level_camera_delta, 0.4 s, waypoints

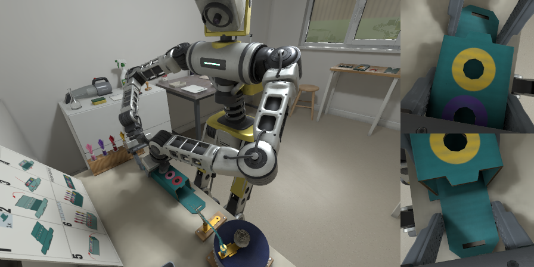R -243 499 620, 33 87 -35, -73 0 -69, 59. L -195 481 563, -31 85 42, 72 -8 69, 66. Base. Camera 1294, -2 50 86, 100 4 0

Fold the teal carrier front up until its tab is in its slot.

R500501500500500500491 L506515506492500509499
